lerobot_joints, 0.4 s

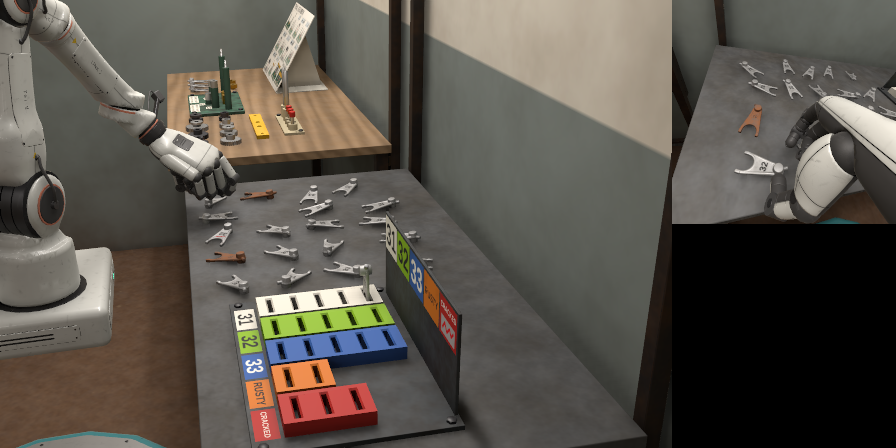R joints -60 0 135 -74 51 130, 408 335 33, 18 30 -94, 85 -52 -1, 30, tips 23 31 156, 23 102 157, 9 62 105, -14 57 94, -30 56 84. Torso joints 392. Base. Camera 311 -1409 665, 20 90 -38, 97 -23 -2
{"j1.pos": -59.9, "j2.pos": 0.0, "j3.pos": 135.2, "j4.pos": -73.8, "j5.pos": 50.9, "j6.pos": 130.2, "grip.pos": 22, "thumb_x.pos": 23.4, "thumb_y.pos": 31.0, "thumb_z.pos": 155.9, "index_x.pos": 23.1, "index_y.pos": 101.7, "index_z.pos": 157.1, "middle_x.pos": 8.9, "middle_y.pos": 62.2, "middle_z.pos": 105.0, "ring_x.pos": -13.8, "ring_y.pos": 56.6, "ring_z.pos": 93.9, "little_x.pos": -30.0, "little_y.pos": 55.8, "little_z.pos": 84.3, "t1.pos": 391.5, "forward.pos": 0.0, "left.pos": 0.0, "turn_left.pos": 0.0}

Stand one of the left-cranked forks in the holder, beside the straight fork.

{"j1.pos": -61.1, "j2.pos": 1.2, "j3.pos": 135.0, "j4.pos": -75.7, "j5.pos": 50.8, "j6.pos": 131.1, "grip.pos": 22, "thumb_x.pos": 23.4, "thumb_y.pos": 31.1, "thumb_z.pos": 155.9, "index_x.pos": 23.0, "index_y.pos": 101.7, "index_z.pos": 156.4, "middle_x.pos": 8.9, "middle_y.pos": 62.2, "middle_z.pos": 105.1, "ring_x.pos": -13.9, "ring_y.pos": 56.6, "ring_z.pos": 94.0, "little_x.pos": -30.5, "little_y.pos": 55.7, "little_z.pos": 83.8, "t1.pos": 391.6, "forward.pos": 0.0, "left.pos": 0.0, "turn_left.pos": 0.0}
